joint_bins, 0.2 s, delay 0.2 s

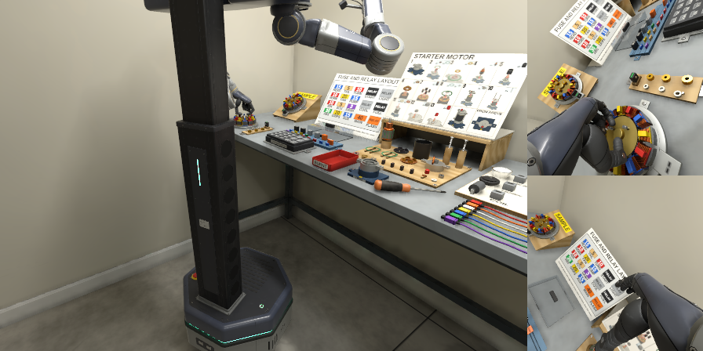R joints 73 77 -49 103 70 -98 17, 462 -372 1237, 0 0 -100, 100 0 0, 96, tips 15 -12 123, 21 106 124, 4 106 125, -13 107 122, -28 104 102. L joints -16 26 51 85 17 -98 -87, 484 242 915, 4 4 -100, -55 84 1, 13, tips 18 -27 107, 18 -64 108, 6 -45 63, -10 -43 57, -22 -42 51. Torso joints 700. Base. Camera -862 -655 1267, 79 46 -40, 50 -87 -1

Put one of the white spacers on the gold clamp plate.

128 128 128 128 128 128 128 255 128 128 128 128 128 128 128 128 128 128 128 128 128 128 128 127 124 116 129 134 103 105 30 128 128 128 128 128 128 128 129 130 128 130 130 129 129 128 128 128 128 128
